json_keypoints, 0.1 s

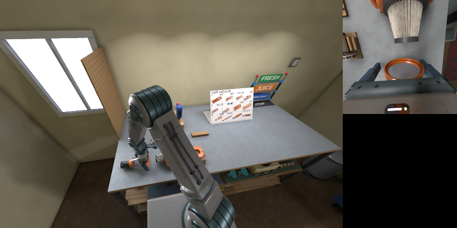R 408 230 811, 0 -12 -99, -100 1 0, 110. Base. Head -10 40. Camera 8 138 1528, 75 -13 -64, -17 -99 0
{"arm": {"points": [408.1, 244.4, 930.3, 472.5, 229.8, 810.9, 342.5, 231.1, 811.3]}, "base": [0.0, 0.0, 0.000], "head": [-0.171, 0.701]}

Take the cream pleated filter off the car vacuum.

{"arm": {"points": [402.5, 204.2, 946.0, 464.0, 202.4, 825.8, 340.0, 203.5, 826.3]}, "head": [-0.172, 0.701]}
